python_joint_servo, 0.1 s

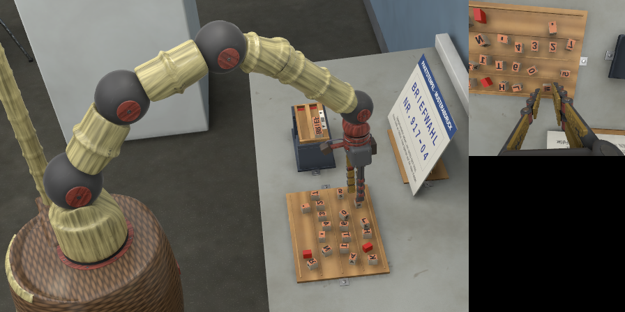R joints 4 42 25 70 0 43 12, 720 -44 59, 0 0 -100, 27 96 0, 26. Torso joints 278. Camera 6 -1232 1385, 24 73 -64, 90 -41 -13
arm.servo_j([0.065, 0.734, 0.442, 1.214, -0.001, 0.744, 0.212])
arm.gripper.move(0.026)
torso.move(0.278)

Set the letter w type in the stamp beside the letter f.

arm.servo_j([0.064, 0.743, 0.444, 1.210, -0.001, 0.738, 0.216])
